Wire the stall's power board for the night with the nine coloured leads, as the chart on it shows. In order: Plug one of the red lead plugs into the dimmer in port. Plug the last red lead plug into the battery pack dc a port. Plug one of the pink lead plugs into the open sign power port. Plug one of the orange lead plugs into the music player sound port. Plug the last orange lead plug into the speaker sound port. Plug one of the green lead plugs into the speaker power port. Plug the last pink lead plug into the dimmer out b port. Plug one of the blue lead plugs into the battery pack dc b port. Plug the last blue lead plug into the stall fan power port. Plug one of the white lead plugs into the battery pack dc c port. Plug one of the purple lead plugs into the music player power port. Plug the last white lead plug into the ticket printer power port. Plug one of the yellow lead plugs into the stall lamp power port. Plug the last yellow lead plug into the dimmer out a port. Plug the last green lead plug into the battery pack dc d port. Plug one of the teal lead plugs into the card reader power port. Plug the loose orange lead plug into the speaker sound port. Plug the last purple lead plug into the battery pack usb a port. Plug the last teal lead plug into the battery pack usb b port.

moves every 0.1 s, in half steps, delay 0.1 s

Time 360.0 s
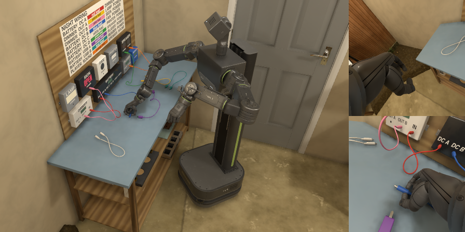C540 R439843657496593463401502514007t515524590i515552592m506537556r492533551l482533546e490773736 L511767559490599510570500572012t514478591i514443591m505464562r492466556l482467550e598729533

Ri500501500m500500504r500501503l500500501
R502500500r500500502l500500501
Rl500500501
R502502500r499500501l500500501
Rl500500503
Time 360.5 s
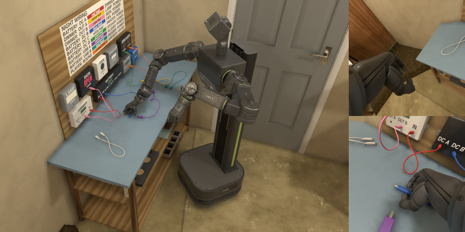C540 R439843657496593463401502514010t515523590i514556592m506536562r492533555l482533547e490773736 L511767559490599510570500572012t514478591i514443591m505464562r492466556l482467550e598729533

Rt500505500i501495500
hold
Ri501495500
Ri500495500
Ri500495500
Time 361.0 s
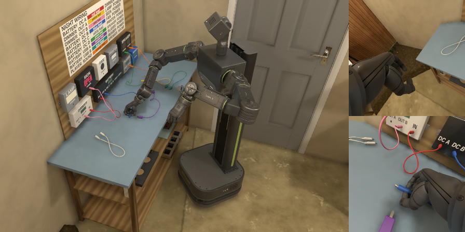C540 R439843657496593463401502514004t515527591i515551592m506536562r491533555l482533550e491774736 L511767559490599510570500572012t514478591i514443591m505464562r492466556l482467550e598729533

Rt500500499i500496498
Rt501511493i502488492m500500498r500501498l501501498
Rt503520487i505482485m500500497r500500497
Rt503522485i503481484
Rt505523485i501480485m500500497r500500498l500500498
